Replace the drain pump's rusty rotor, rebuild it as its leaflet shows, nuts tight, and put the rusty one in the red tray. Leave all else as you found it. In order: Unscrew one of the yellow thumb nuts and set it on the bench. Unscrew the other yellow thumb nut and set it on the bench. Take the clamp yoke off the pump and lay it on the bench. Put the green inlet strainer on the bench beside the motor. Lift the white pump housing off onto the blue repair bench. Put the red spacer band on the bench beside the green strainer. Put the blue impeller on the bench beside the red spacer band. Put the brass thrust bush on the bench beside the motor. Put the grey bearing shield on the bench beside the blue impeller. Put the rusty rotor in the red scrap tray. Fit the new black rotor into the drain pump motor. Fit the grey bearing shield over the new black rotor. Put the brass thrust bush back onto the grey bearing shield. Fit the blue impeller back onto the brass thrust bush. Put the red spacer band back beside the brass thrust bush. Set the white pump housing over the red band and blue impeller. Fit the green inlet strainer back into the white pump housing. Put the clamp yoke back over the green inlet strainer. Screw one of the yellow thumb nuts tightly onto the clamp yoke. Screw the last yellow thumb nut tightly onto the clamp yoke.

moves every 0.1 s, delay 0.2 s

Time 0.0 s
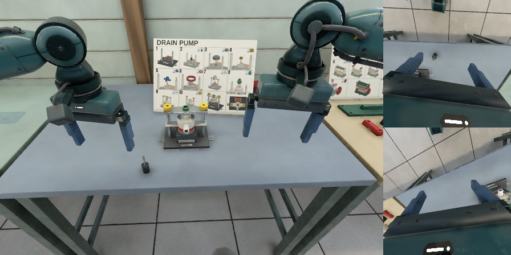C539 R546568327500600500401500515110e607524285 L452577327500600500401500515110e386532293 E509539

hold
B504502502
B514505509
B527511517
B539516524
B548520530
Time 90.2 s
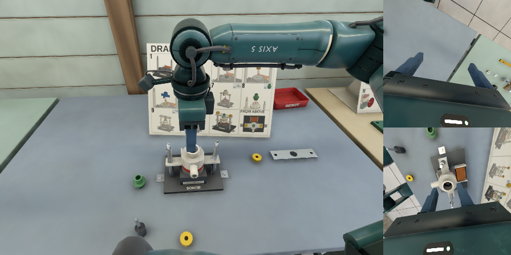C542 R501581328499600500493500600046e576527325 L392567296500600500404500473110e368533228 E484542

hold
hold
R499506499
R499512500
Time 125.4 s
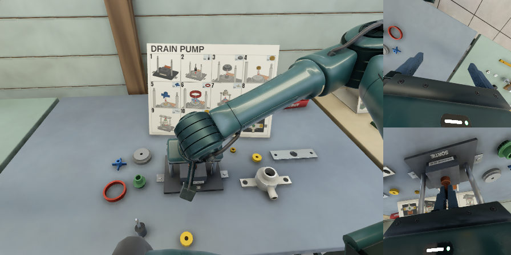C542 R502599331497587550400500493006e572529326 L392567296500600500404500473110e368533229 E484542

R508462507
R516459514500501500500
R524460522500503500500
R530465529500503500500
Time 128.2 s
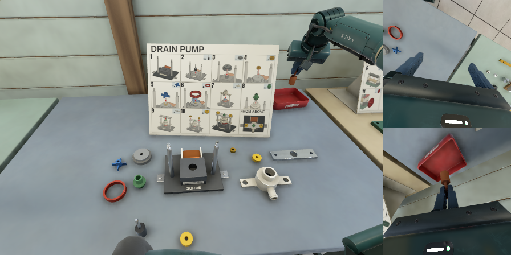C542 R599582419512587548403500524006e595534317 L392568296500600500404500473110e368533228 E484542

R499519501
R499506500
hold
hold
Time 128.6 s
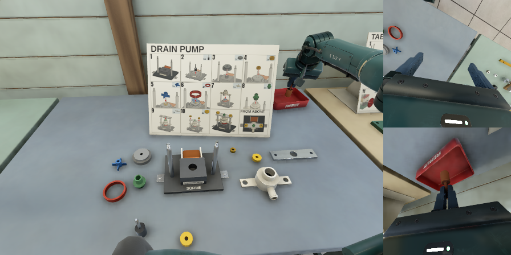C542 R600594420512587548403500526006e592541319 L392567296500600500404500473110e368533228 E484542

R500510500
R500519500
R500521501
R500518501
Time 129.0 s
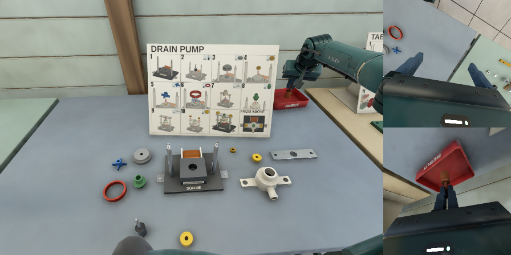C542 R600596420512587548403500526006e592541319 L392568296500600500404500473110e368533229 E484542

R500514500
R500510499
hold
hold
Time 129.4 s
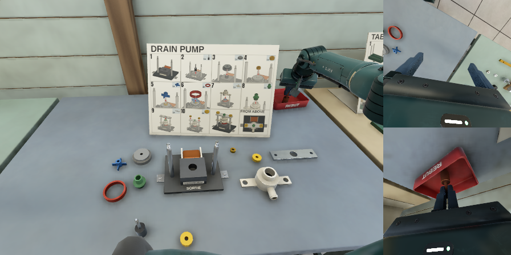C542 R600604421512587548403500526006e591545320 L392568296500600500404500473110e368533228 E484542

R500502500
hold
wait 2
R500501500499500500516
hold
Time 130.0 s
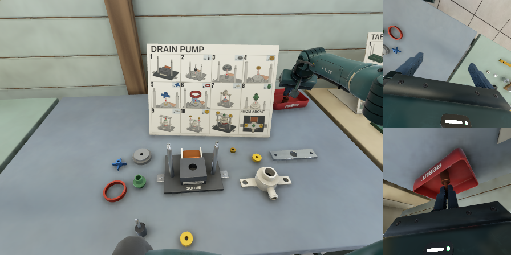C542 R600604421512587548403499526006e591546320 L392568296500600500404500473110e368533229 E484542

hold
hold
R499497499
R498488494e513487493
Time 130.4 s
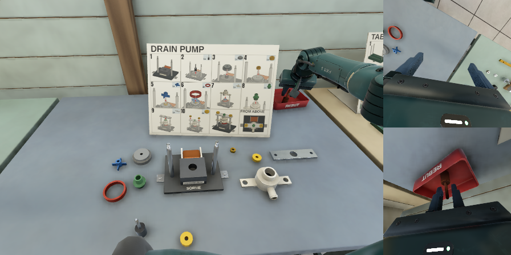C542 R600604421512587548403499526022e590546320 L392568296500600500404500473110e368533228 E484542

R497478489
R497471487
R496467489
R493460490499502501500
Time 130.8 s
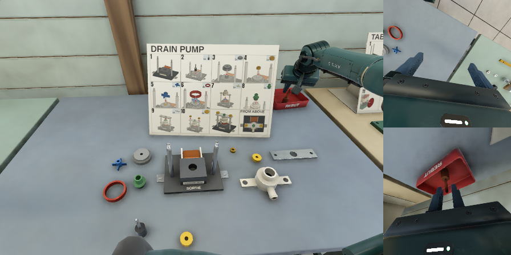C542 R599598417512587548403500526022e595542318 L392568296500600500404500473110e368533229 E484542

R489454488499505503506
R482455482498508505500
R476460477497509506500
R471468472496509506500
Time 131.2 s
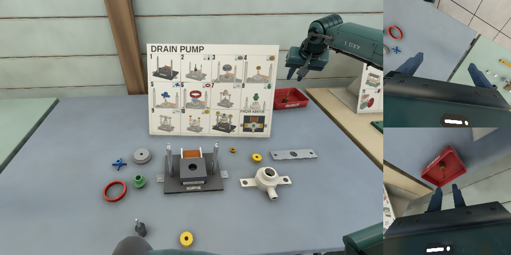C542 R595580412512588546405497531028e601534313 L392568296500600500404500473110e368533228 E484542

R467475468496510506500
R464481465497510506500
R463486463497510506500
R462491463496510505500e503492495
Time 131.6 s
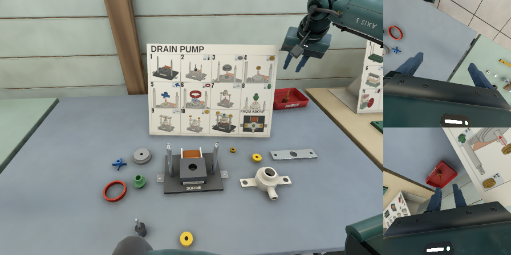C542 R582566399511591541411491544028e605527309 L392568296500600500404500473110e368533228 E484542

R460494462495510505500e500491497
R460497462496510505500
R460499461496510506500
R460501462495510506500
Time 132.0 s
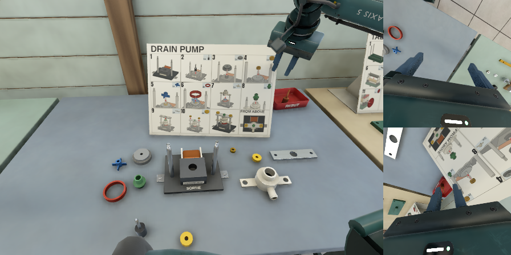C542 R565562382510593535419487557028e607524306 L392568296500600500404500473110e368533229 E484542

R460502462495510505500
R460504462496510504500
R460506461496510505500e489492507
R461507461495510505500
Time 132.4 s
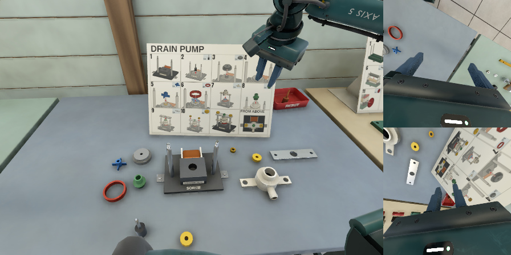C542 R549562366508596528430485570028e605522307 L392567296500600500404500473110e368533229 E484542

R461507461495510504500
R460509461496510504500
R461509462496510504500
R461510462495510504500
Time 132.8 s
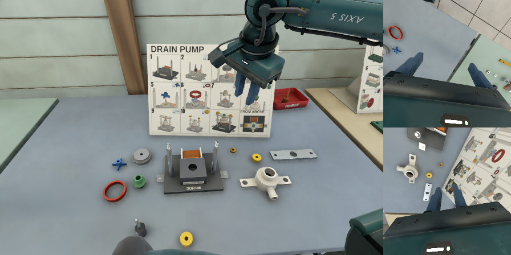C542 R532565349506597522442485580028e599520311 L392568296500600500404500473110e368533228 E484542

R461511462495511503500e472491513
R462512462496511503500e469490512
R462512462496511503500
R462513462495510503500
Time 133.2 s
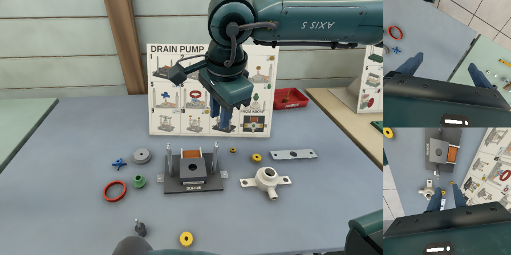C542 R515570332505599516457488589028e589517317 L392568296500600500404500473110e368533228 E484542

R462514463495510503500
R463515463496511503500
R464516463496511503500e459498507
R464517463495511502500
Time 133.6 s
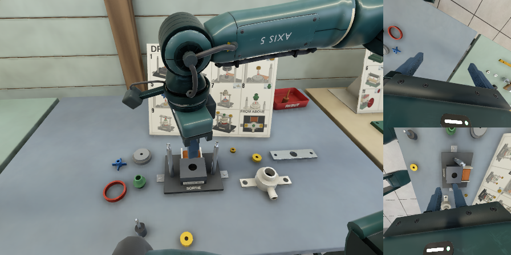C542 R499576316503600509472492596028e573515322 L392568296500600500404500473110e368533228 E484542

R464518465495510502500
R464521465496509502500
R467522468497508502500
R476523475498505501500
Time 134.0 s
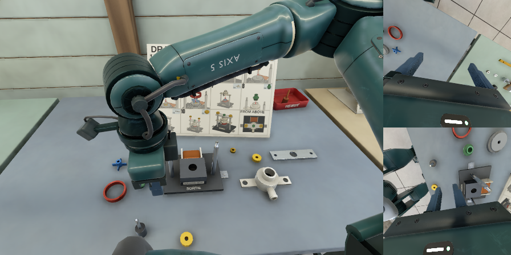C542 R483584300501600502487498599028e554516325 L392568296500600500404500473110e368533228 E484542

R485521485
R493513494
hold
hold
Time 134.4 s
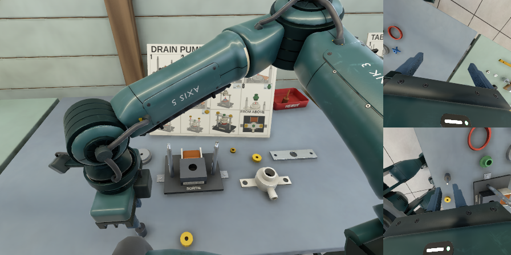C542 R474593291500600500493500600028e538520324 L392568296500600500404500473110e368533228 E484542

hold
hold
R500509501500500500494
R500518502
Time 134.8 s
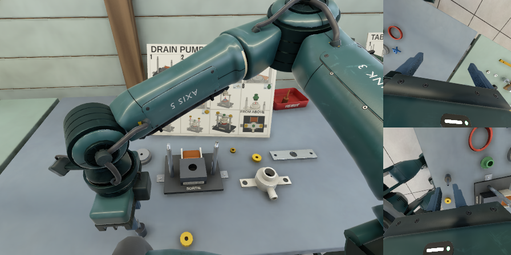C542 R473594291500600500493500600028e538521324 L392568296500600500404500473110e368533228 E484542

R500522502
R500521501
R500521500e496509501
R500519500e495508500
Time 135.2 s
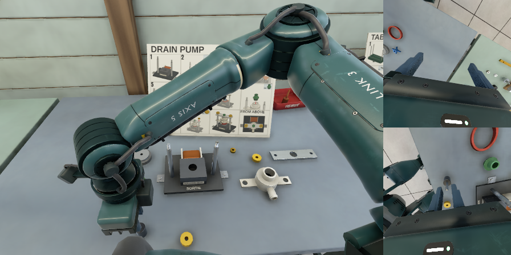C542 R473601292500600500493500600022e537524325 L392568296500600500404500473110e368533228 E484542

R500510500e498504500
R500503500e499502500
Re500499500
R501500500500500500478
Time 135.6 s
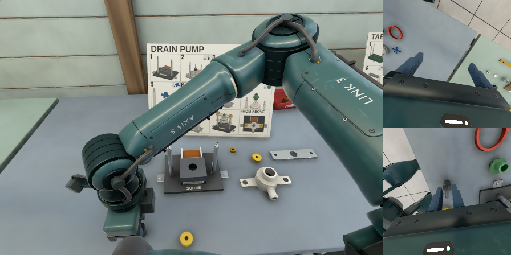C542 R473607292500600500493500600022e535527325 L392567296500600500404500473110e368533228 E484542

hold
hold
hold
hold
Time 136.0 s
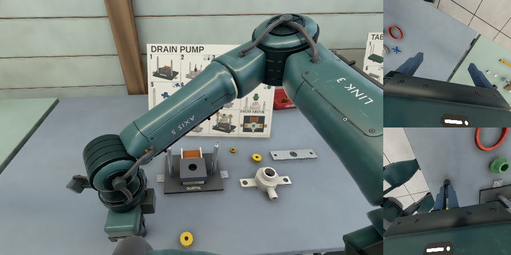C542 R473607292500600500493500600007e535527325 L392568296500600500404500473110e368533228 E484542

hold
R503488505
R508477511
R516474521
R523477531
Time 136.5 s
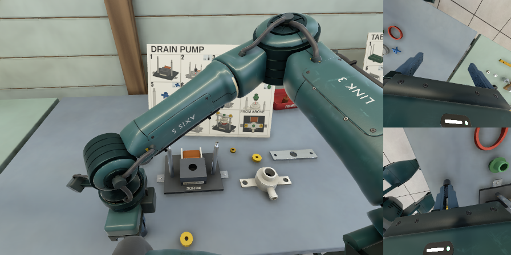C542 R474605293500600500493500600006e537526325 L392568296500600500404500473110e368533228 E484542

R527481536
R529485536
R529487537
R529489538
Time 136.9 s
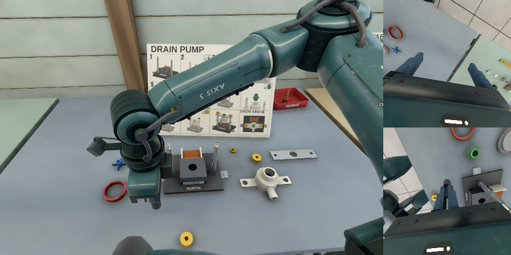C542 R483595304500600500493500600006e552522327 L392568296500600500404500473110e368533228 E484542

R529493538
R528498536
R521505527
R512511516
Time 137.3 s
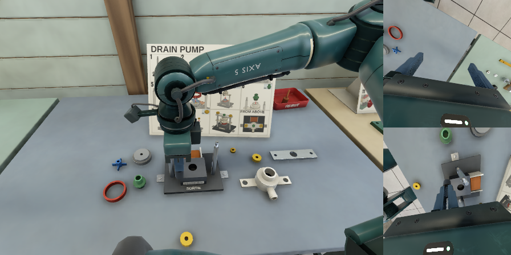C542 R496590320500600499493501600006e569522325 L392568296500600500404500473110e368533228 E484542

R506509508
hold
hold
hold
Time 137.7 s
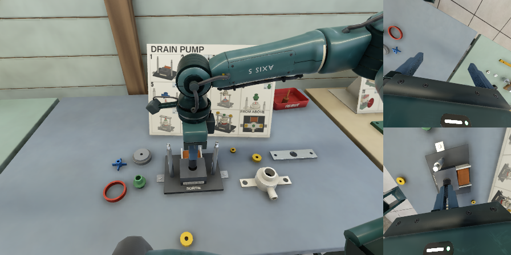C542 R502594329500600499493501600006e575525324 L392568296500600500404500473110e368533228 E484542

hold
R500503499e498499500
R500508499e499499500
R500510499
R500510499
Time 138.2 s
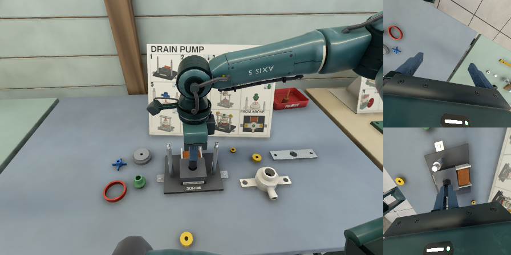C542 R502595329500600500493500600006e575524324 L392568296500600500404500473110e368533228 E484542

R500512500
R500513500
R500508500
hold
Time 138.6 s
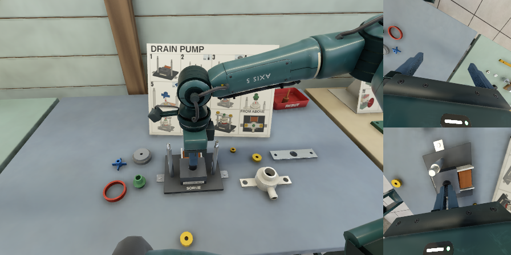C542 R502599329500600500493500600006e575526325 L392567296500600500404500473110e368533229 E484542

R500502500
hold
hold
R500501500
R500500500500500500516
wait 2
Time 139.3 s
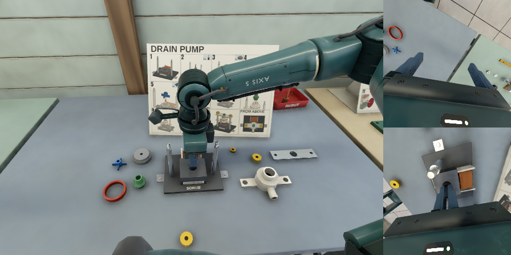C542 R502600329500600500493500600006e574527325 L392567296500600500404500473110e368533229 E484542

hold
R500498500
R500487500
R500474500
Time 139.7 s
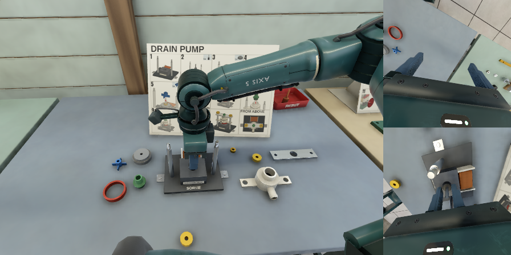C542 R502600329500600500493500600022e574527325 L392567296500600500404500473110e368533228 E484542

R497467501
R492464504
R480465509
R468469514500500500540
